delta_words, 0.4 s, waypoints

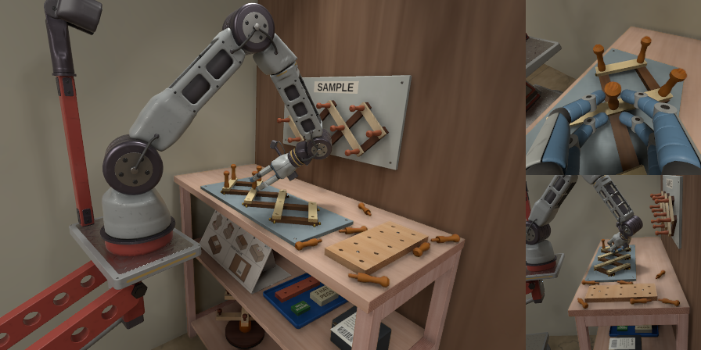R -6 308 987, -73 61 32, 40 0 92, 21, tips 19 -18 147, 18 19 147, -18 16 146, -18 -16 146. Base. Camera 371, 1 28 96, 100 -2 0

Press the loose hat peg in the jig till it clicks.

R right 3 up 1 near 2 tipright 1 close 1t500500500i500500500m500503500r500498501
